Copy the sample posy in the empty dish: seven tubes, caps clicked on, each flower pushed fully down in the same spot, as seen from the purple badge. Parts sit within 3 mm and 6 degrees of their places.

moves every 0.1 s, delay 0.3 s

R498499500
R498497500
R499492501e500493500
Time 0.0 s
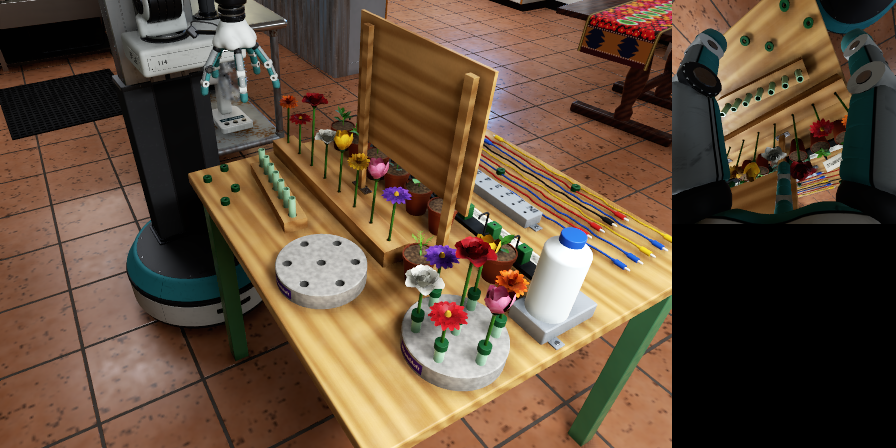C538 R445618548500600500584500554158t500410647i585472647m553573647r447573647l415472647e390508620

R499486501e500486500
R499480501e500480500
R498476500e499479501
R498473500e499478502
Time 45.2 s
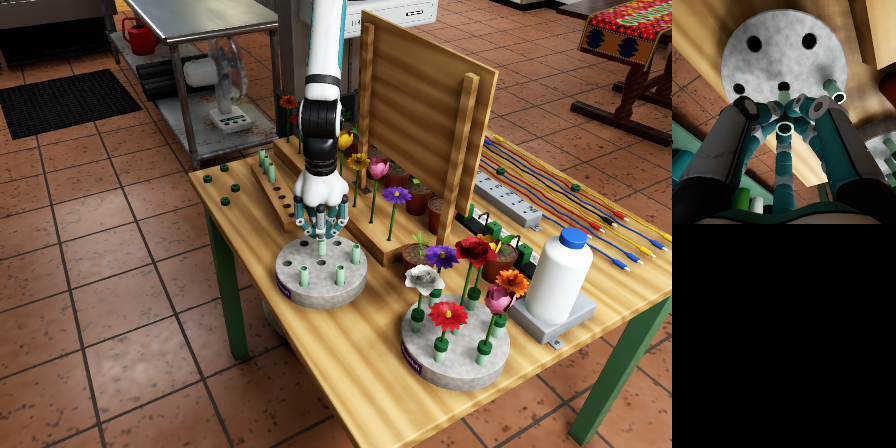C538 R496658453500600500558500419013t500486647i515495647m508512647r492511647l487496647e505523525

R500514501
R500515501
R500516501
R500517501
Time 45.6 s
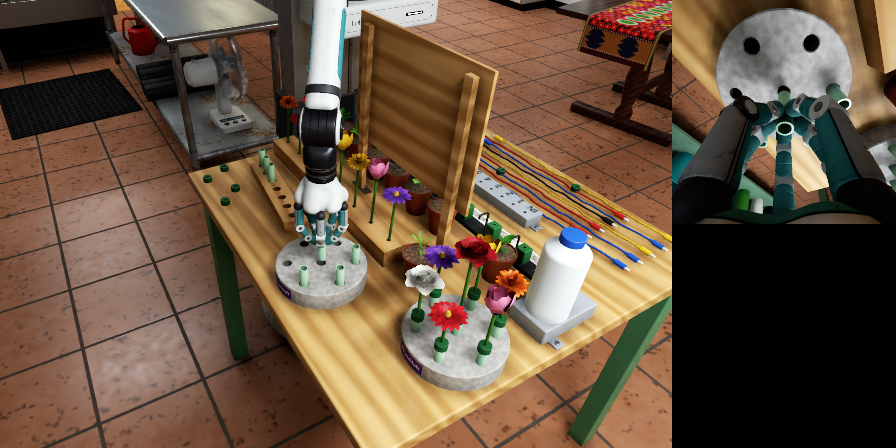C538 R496663453500600500558500419013t500486647i515495647m508512647r492511647l487496647e505527524

R500515500
R500509500
hold
hold
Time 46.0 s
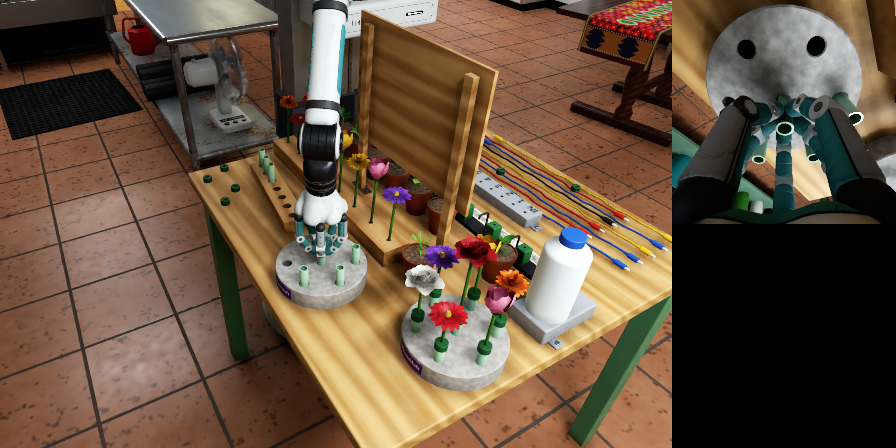C538 R496671453500600500558500419013t500486647i515495647m508512647r491511647l487496647e504534522

R500501501t499508496i493502497m493490494r506493496l506503497
Rt500503499i498501499m497497498r502498499l502501499
Rt500499500i501500500m500501500r500501500l499500500
hold
Rt500499500m500501500r499501500l499500500
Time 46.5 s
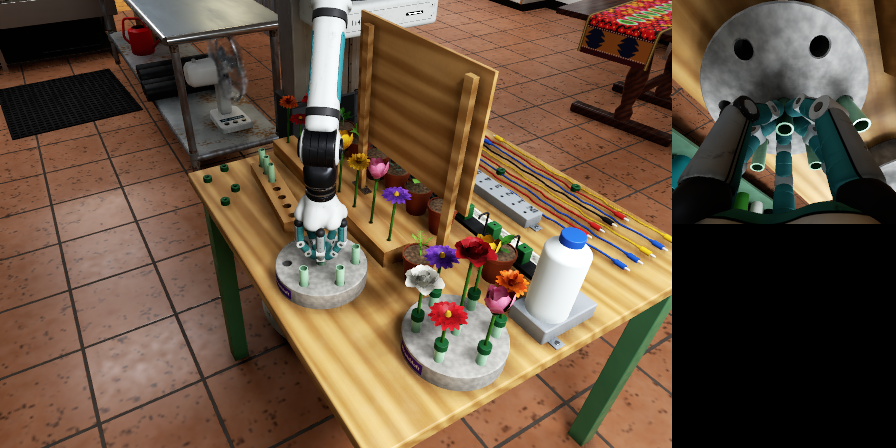C538 R496672453500600500558500419014t500485647i515495647m509513647r491512647l486496647e504535522

Ri501499500m501501500l499500500
Rt500497500i503499500m502502500r498502500l497499500
Rt500494499i505498499m503504499r497504499l495498499
Rt500495499m502503499
Rt500498500i501499500l497499500
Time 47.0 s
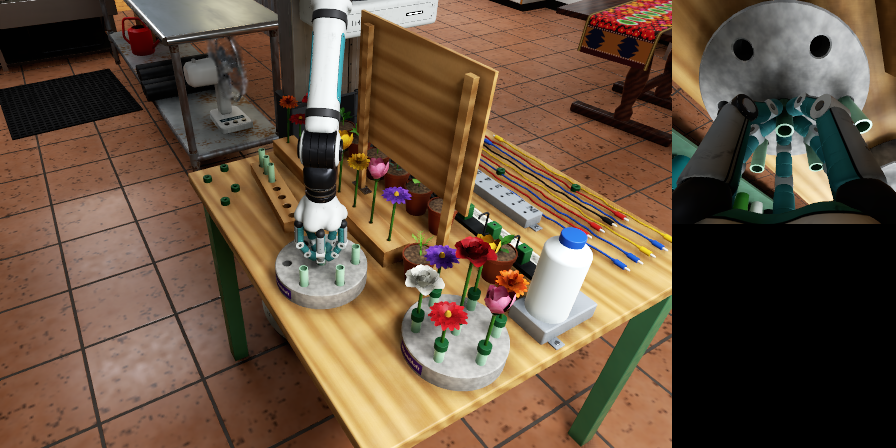C538 R496673453500600500558500419017t500484647i517495647m509514647r490513647l485495647e504535522

R500496501t500499500i500500501m501501500r499502500l498499500
R500486501t500498500i502500500m502502500r498503500l497499500
R500475503i502500500
R497470509500499500500
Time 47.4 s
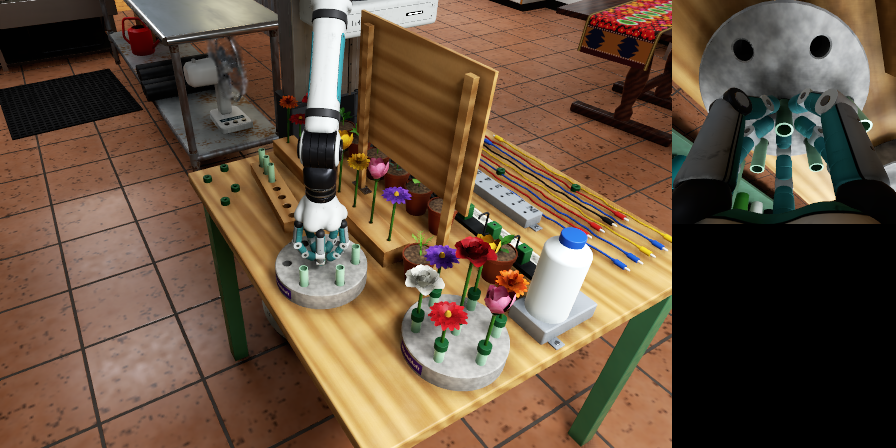C538 R496673453500600500558500419025t500479647i521493646m512517646r488516646l481494646e504535522

R493473518500498500500
R487480533500495500500
R481487546500494500500
R478492553500493500500
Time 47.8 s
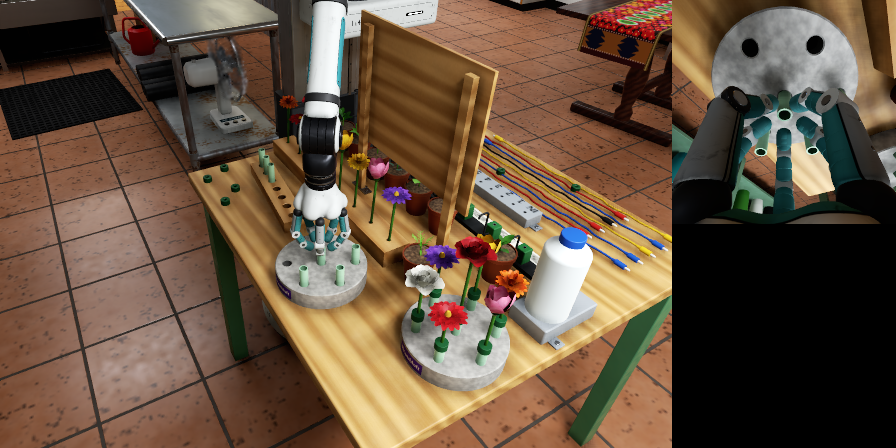C538 R495663455500600500559500419030t500477647i522493646m513519646r486519646l478493646e504524525

R478495554500493500500
R479498554501493500500
R479499553501493500500
R479499553501493500500
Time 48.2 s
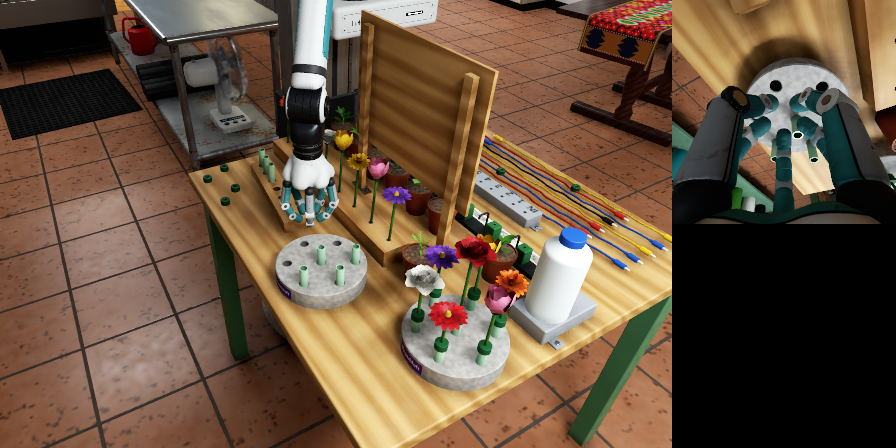C538 R488659472500600499565500424031t500477647i522493646m513519646r486519646l478493646e500513531

R478499554500493500500
R478499554500493500500
R478499554500493500500
R479500554501493500500
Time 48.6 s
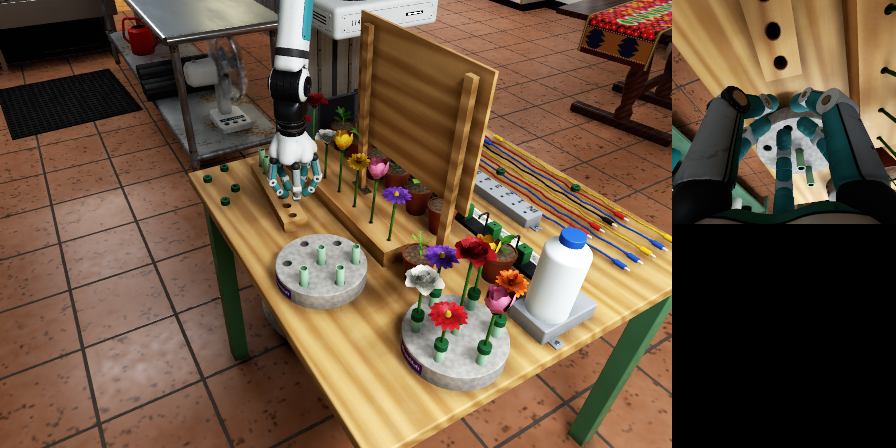C538 R478658497500600500573500432031t500477647i522493646m513519646r486519646l478493646e491503540

R479502553501493501500
R479505552500493501500
R480508548500494500500
R486512536501495500500
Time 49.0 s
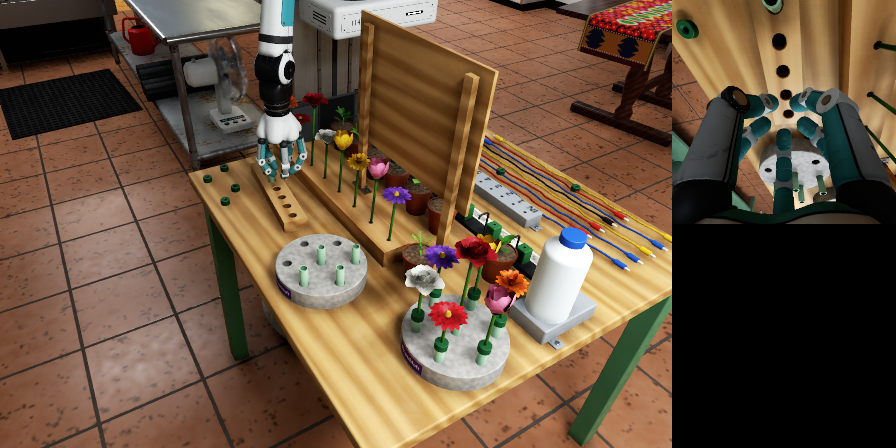C538 R469658520501600500580499440031t500477647i522493646m513519646r486519646l478493646e481498548

R492514522501496500500
R497509510
hold
hold
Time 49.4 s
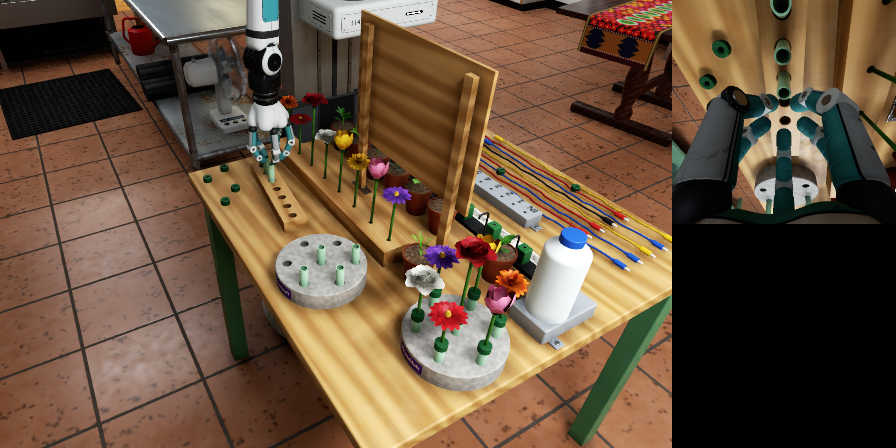C538 R462662536501600500584499446031t500477647i522493647m513519646r486519646l478493646e473499552

hold
hold
R500508500
R500517500
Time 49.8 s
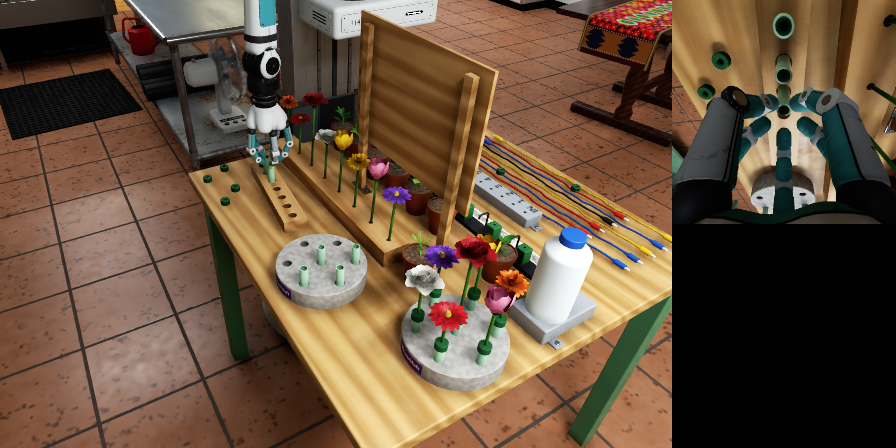C538 R461664539501600500585500448031t500477647i522493646m513519646r486519646l478493646e471501552

R500521500
R501517500
R501510501499500501500
hold
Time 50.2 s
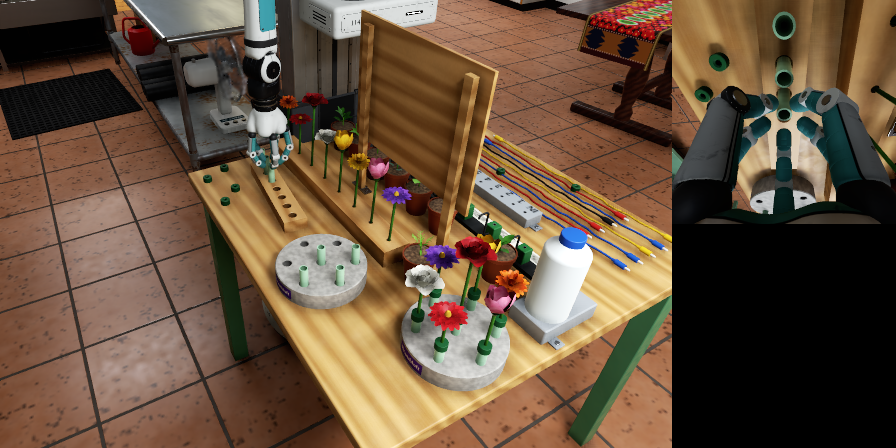C538 R461668538501600500585500448031t500477647i522493647m513519646r486519646l478493646e470505550

hold
R500499501500500500500t500502500i498500500m499499500r501499500l501500500
Rt500505500i495501500m498496500r502497500l504501500
Rt500505500
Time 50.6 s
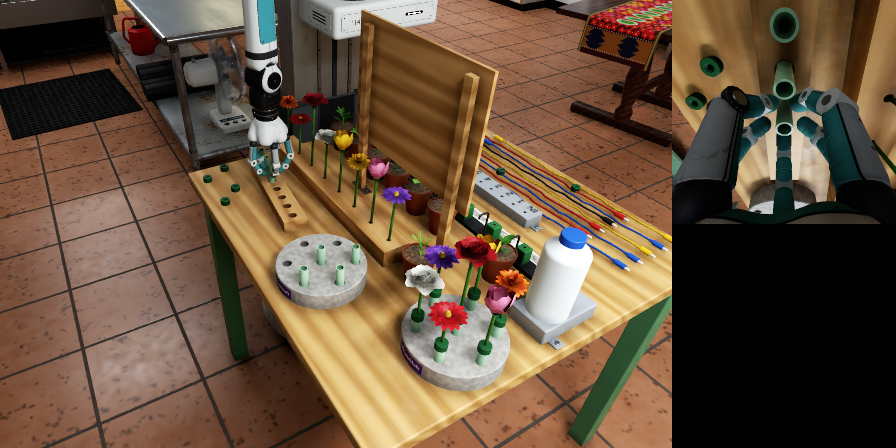C538 R461673538500600500585500448031t500477647i522493646m513519646r486519646l478493646e468509547

Rt500505500i495502500m497496500r503497500l504501500
Rt500505500i495502500m497496500r503496500l504502500
Rt500505500i495502500m497496500l504502500
Rt500505500i495502500m497496500r503496500l504502500
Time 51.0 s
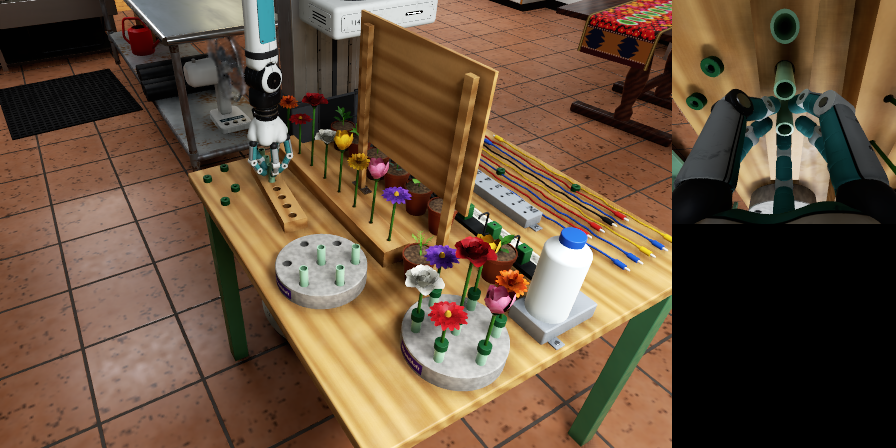C538 R461673538500600500585500448023t500481647i518494647m512516647r488517646l481494646e468509547

Rt500501500i494502500r503496500l504501500
Rt500500499i499500499m500500499r500500499
Rt500505497i494502496m496495496r503496497l504501497
Rt500509495i490503493m494491494r506492494l509503494
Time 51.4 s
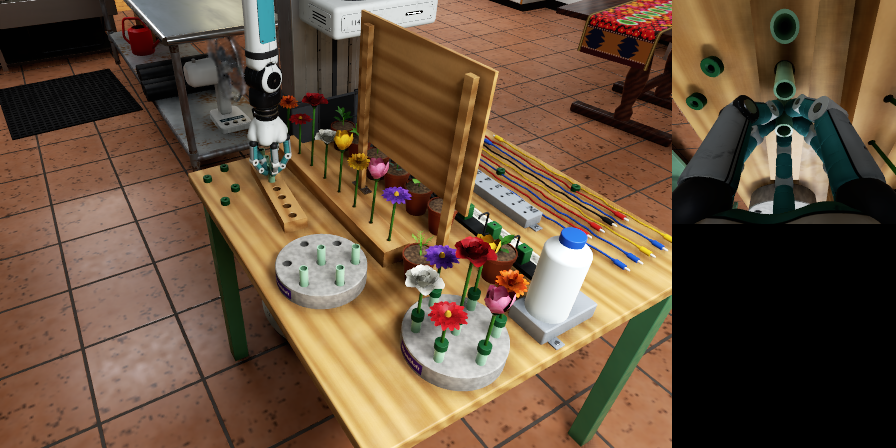C538 R461673538500600500585500448016t500486647i514496647m509513647r490514647l484495647e468509548

Rt500510495i486504492m492488493r508489493l512504493
Ri487504493l511504494
hold
hold
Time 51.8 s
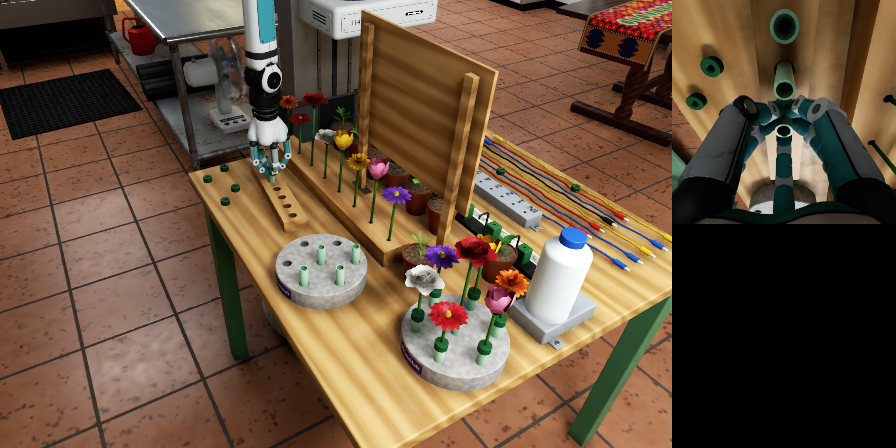C538 R461673538500600500585500448014t500487646i513496647m509512646r490513646l486495646e468509547

R501488500
R501476499
R502470495500501500500
R503472487500502500500
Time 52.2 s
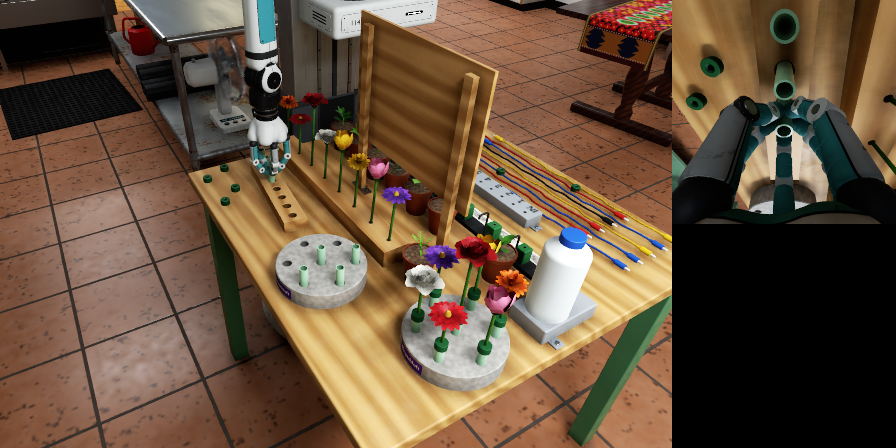C538 R461673538500600500585500448013t500487646i513496647m508512647r491513646l486495646e468509547

R506477471500504500500
R509483457500506500500
R511488449500508500500
R511491447500508500500
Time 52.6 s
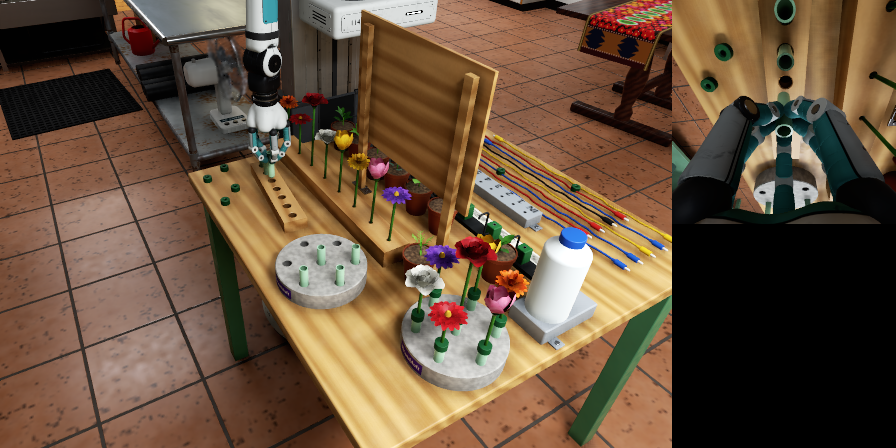C538 R462661534500600499584500446013t500487646i513496647m508512647r491513646l486495646e473500551

R511494447500507499500
R511495447500507499500
R510495447500507500500
R511495447499507500500l510505494
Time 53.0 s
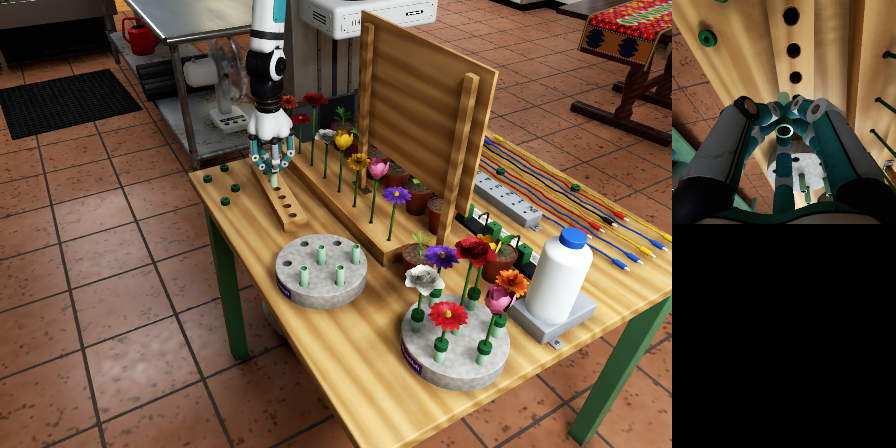C538 R467656510500600500577500436013t500487646i513496647m508512647r491513646l486495646e484499545

R511495447499507500500
R511495447499508500500
R510496447499508500500
R510498448499507500500
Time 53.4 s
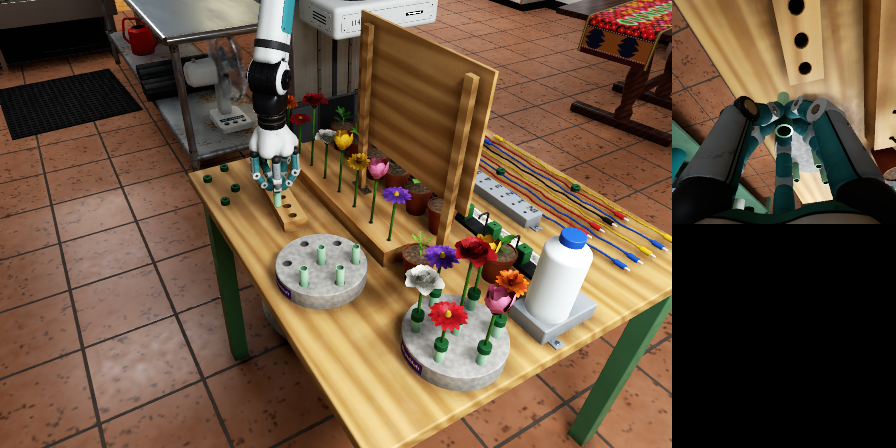C538 R471654486500600500570500428013t500487646i513496647m508512647r491513646l486496646e490506538

R511502449499507500500
R510505453500507499500
R507509466499505499500
R504510480499503500500
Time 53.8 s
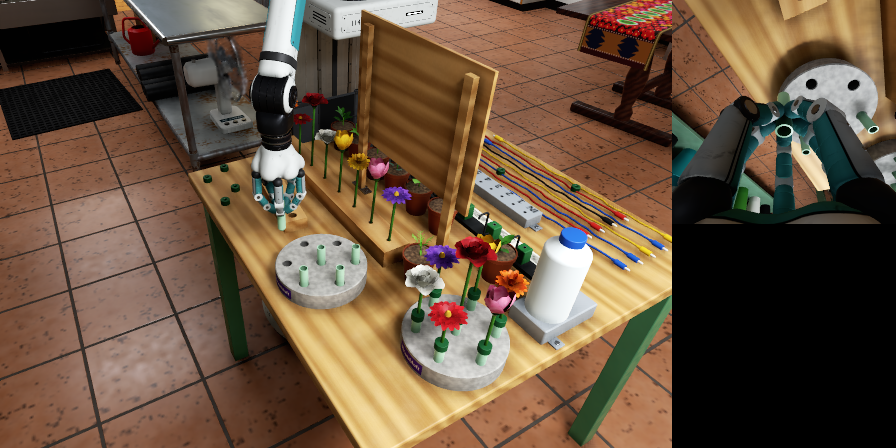C538 R475654463499600500561500421013t500487646i513496647m508512647r491513646l486496646e494517530

R502507492t500508496m494488493
R501502499499501500500
R500499502
hold
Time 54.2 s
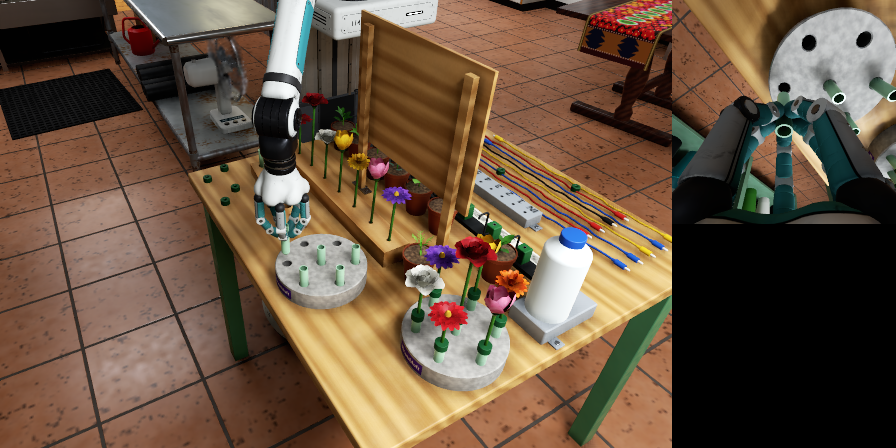C538 R477658453500600501557500418013t500487646i513496647m508512647r491513646l486496646e495526526

hold
hold
R501506502
R501514503
R501517503
